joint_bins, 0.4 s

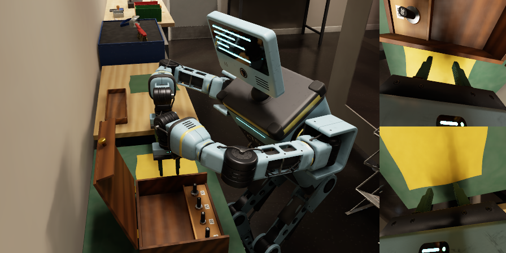R joints 138 64 -95 128 -81 92 -4, 409 -276 79, -1 0 -100, 93 -37 0, 49. L joints 130 1 -88 81 96 -93 -32, 492 -69 81, -1 0 -100, 93 -38 -1, 49. Torso joints 299. Base. Camera 932 839 871, -43 -74 -51, -86 50 0

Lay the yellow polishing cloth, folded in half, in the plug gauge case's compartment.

117 129 105 132 103 105 132 114 114 123 114 128 116 144 130 114 127 128 128 128
